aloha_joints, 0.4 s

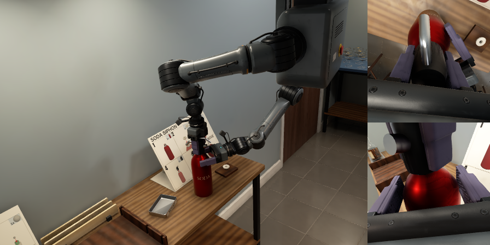R joints 16 4 -80 61 31 13 -151, 422 175 978, 68 73 -8, 73 -68 0, 87. L joints 83 32 -117 101 -61 -11 -23, 421 173 1028, -1 0 -100, 1 -100 0, 46. Torso joints 666. Base. Camera -288 1211 1768, 54 -72 -43, -82 -56 -11
[1.442, 0.564, -2.042, 1.757, -1.062, -0.199, -0.397, 0.49, 0.271, 0.075, -1.398, 1.065, 0.534, 0.228, -2.635, 0.93, 0.666, 0.000, 0.000, 0.000]

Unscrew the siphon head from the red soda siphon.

[1.390, 0.587, -1.965, 1.749, -1.110, -0.227, 0.071, 0.39, 0.266, 0.071, -1.396, 1.063, 0.542, 0.225, -2.638, 0.82, 0.666, 0.000, 0.000, 0.000]
